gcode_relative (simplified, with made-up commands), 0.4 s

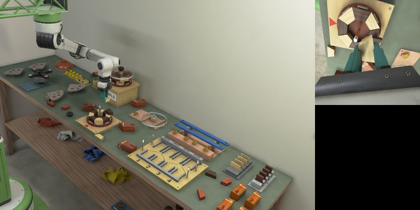R 589 -160 166, 0 0 -100, 89 45 0, 29. Base. Camera -528 -1588 1126, 66 58 -48, 70 -71 10

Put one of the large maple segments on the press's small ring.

G91 G1 X-8.5 Y51.3 Z-28.4 A-0.4 B0.3 C28.4 S20.0
